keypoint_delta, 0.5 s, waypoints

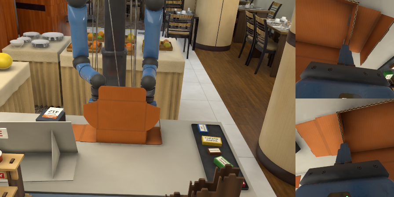R -210 786 1305, 0 100 -6, 100 0 2, 0. L 40 779 1293, 1 99 -16, 100 0 4, 0. Base. Camera 1643, 3 44 90, 100 -6 0

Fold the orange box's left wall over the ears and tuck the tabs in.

R499510500495500503504500503 L577467506503508517424490517 B500500500
